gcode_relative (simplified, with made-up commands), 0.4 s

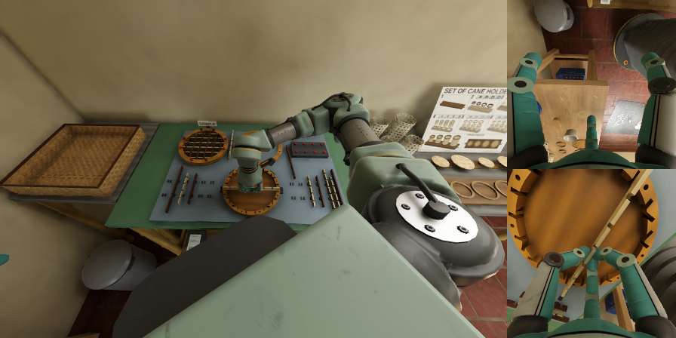R 390 -204 66, 3 -6 -100, -86 51 -6, 1, tips 0 -11 147, 6 5 145, -5 5 146. L 358 402 317, 0 0 -100, 0 -100 0, 142, tips 0 82 147, 71 -41 147, -71 -41 147. Base. Head -30 53. Camera 89 -37 645, 52 -31 -80, -51 -86 0

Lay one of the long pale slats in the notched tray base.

T1 G91 G1 X0.3 Y0.0 Z-2.0 A-0.2 B-0.1 C-0.4 S2.3
T2 G91 G1 X0.3 Y0.2 Z-0.2
